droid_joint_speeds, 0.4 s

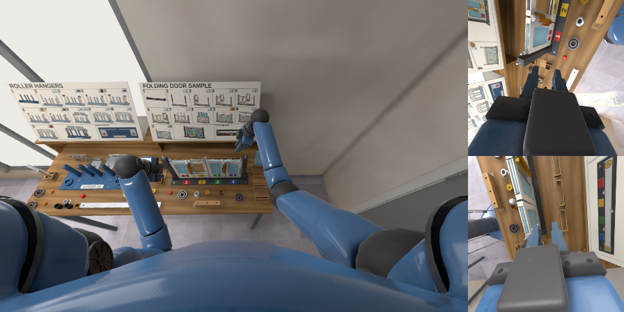R joints -12 29 77 22 -100 -73, 591 -22 253, 0 38 -93, 100 0 0, 24. L joints 22 -4 130 9 -104 -108, 434 324 294, 39 0 -92, -92 -1 -39, 30. Torso joints 845. Base. Head 0 58. Camera 99 0 956, 53 0 -85, 0 -100 0

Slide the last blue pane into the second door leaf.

[0.41, 0.03, -0.18, 0.00, -0.01, -0.44, 0.74, 0.00, 0.00, 0.00, 0.00, 0.00, 0.00, 0.68, 0.000, 0.000, 0.000, 0.000, 0.00, 0.00]
